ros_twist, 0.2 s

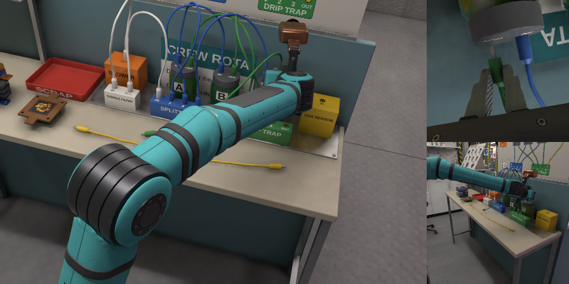R 1016 -65 179, 84 41 -37, -44 90 0, 14. Camera -41 -331 860, 69 29 -67, 45 -89 7

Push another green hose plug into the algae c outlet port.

twist: {linear: {x: 0.000, y: -0.002, z: -0.037}, angular: {x: 0.00, y: -0.02, z: 0.00}}
gripper: {position: 0.000}
